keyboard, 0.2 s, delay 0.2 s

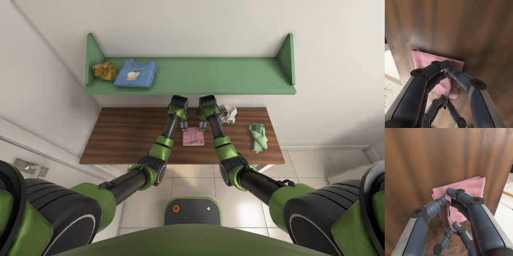R 58 781 473, -8 94 -34, -2 -34 -94, 0, tips 0 -5 146, 12 3 148, -12 6 147. L -46 781 472, 9 94 -34, -2 35 94, 0, tips 0 4 147, 12 -5 147, -12 -7 148. Base. Camera 1614, 0 85 52, 100 0 0

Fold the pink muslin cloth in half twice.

R> f2 w1 L> w1
